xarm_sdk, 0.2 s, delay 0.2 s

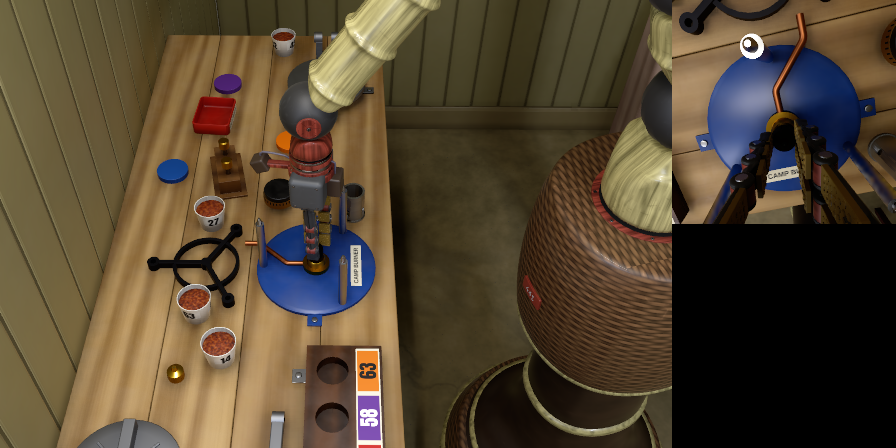R 558 -120 68, -2 1 -100, -43 -90 0, 23. Camera 749 710 1030, -18 -66 -73, -97 26 0
arm.set_servo_cartesian([557.8, -119.5, 68.0, 179.9, 1.0, -25.6])
arm.set_gripper_position(146)

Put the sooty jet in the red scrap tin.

arm.set_servo_cartesian([558.2, -120.0, 71.6, 180.0, 0.9, -25.7])
arm.set_gripper_position(91)
